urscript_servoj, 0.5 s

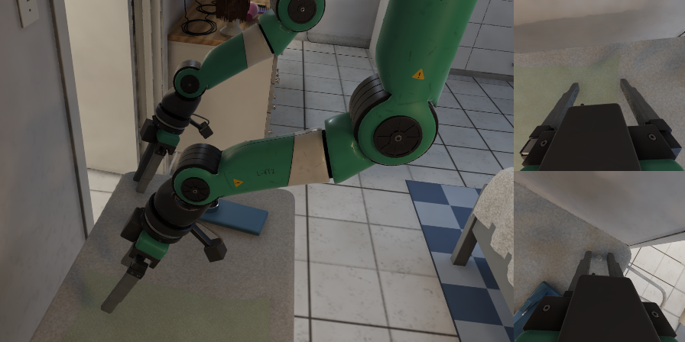R joints -13 16 43 9 -34 -18, 383 -92 896, 39 18 -91, 41 -91 0, 30. L joints 0 -6 77 0 -42 0, 330 200 924, 48 0 -88, 0 -100 0, 80. Torso joints 554. Base. Camera 138 672 1471, 1 -83 -56, -99 -7 9
servoj([-0.2190, 0.2736, 0.7457, 0.1565, -0.5960, -0.3102]) # right
rq_move(161) # right
servoj([-0.0006, -0.1055, 1.3464, -0.0020, -0.7396, 0.0025]) # left
rq_move(0) # left
set_torso([0.554])
set_base([0.000, 0.000, 0.0000])

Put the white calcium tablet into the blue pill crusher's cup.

servoj([-0.2192, 0.2828, 0.7213, 0.1600, -0.5804, -0.3147]) # right
rq_move(225) # right
servoj([0.0001, -0.1050, 1.3458, -0.0008, -0.7401, 0.0011]) # left
